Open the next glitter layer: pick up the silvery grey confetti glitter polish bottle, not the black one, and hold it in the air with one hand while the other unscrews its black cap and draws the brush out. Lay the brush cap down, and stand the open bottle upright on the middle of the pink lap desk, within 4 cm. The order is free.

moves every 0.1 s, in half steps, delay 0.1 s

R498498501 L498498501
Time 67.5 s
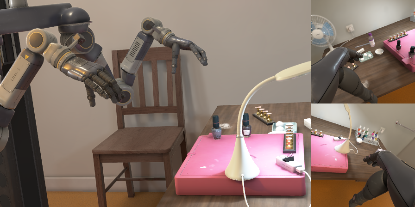C514 R457577590533594504574477436096t515488623i521606624m504606625r487607622l472604602e371594595 L520580726510589456407524527096t515512623i521394624m504394625r487393622l472396602e451605770

hold
Li501500500r500511501l500502501
R497500499 Li502500500m501500500r500542494l502524507
Li502500500m502500500r502563467l506554496
Lr503551448l507561468
Ll505539455
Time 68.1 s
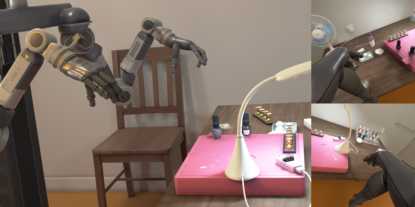C514 R457577590533594504574477436096t515488623i521606624m504606625r487607622l472604602e371594595 L520580726510589456407524527096t515512623i523395624m505394625r488437614l474423609e451605770

Ll501511465
Ll500499484
Lr500499495l500499494
Ll501500497
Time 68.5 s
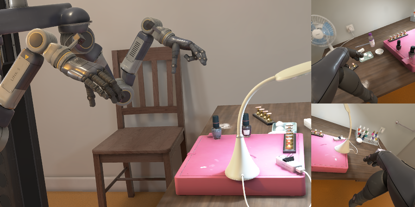C514 R457577590533594504574477436096t515488623i521606624m504606625r487607622l472604602e371594595 L520580726510589456407524527096t515512623i523394624m506394625r490461571l478461563e451605770

Ri501500500r500489501l500498501
Ri502500500m501500500r500458494l502476507 Lr500500499
Ri502500500m502500500r502437467l506446496
Rm502500500r503449447l507439468
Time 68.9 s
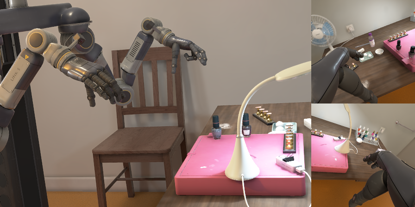C514 R457577590533594504574477436096t515488623i522605624m504606625r487600622l472602603e371594595 L520580726510589456407524527096t515512623i523394624m506394625r490460567l479461560e451605770

Rr502476457l505461455
Rl501488464
Rl500500486
Rt500501500i501498501m500499500r500501495l500501494 L497500499t500499500i501502501m500501500
